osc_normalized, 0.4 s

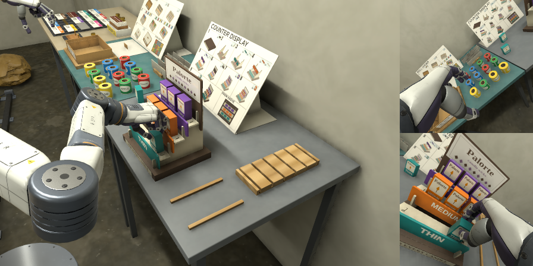R 502 -295 122, 33 -5 -94, 93 -18 33, 20, tips 14 28 124, 23 64 126, 6 64 125, -10 43 56, -22 42 51. L 482 395 273, 16 -7 -98, -91 37 -18, 76, tips 15 -1 125, 24 -92 125, 6 -92 125, -10 -40 66, -21 -39 59. Base. Camera 91 -929 664, 55 59 -59, 73 -68 0

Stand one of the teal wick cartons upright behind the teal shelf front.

[-0.002, -0.001, -0.001, 0.000, 0.000, 0.000, 0.53, -0.011, -0.077, 0.017, 0.005, 0.047, 0.009, 0.001, 0.042, 0.009, 0.000, 0.000, 0.000, 0.000, 0.000, 0.000, 0.000, 0.000, 0.000, 0.000, 0.000, 0.000, -0.58, 0.000, 0.000, 0.000, 0.000, 0.000, 0.000, 0.000, 0.000, 0.000, 0.000, 0.000, 0.000, 0.000, 0.000, 0.000, 0.000, 0.000, 0.000]
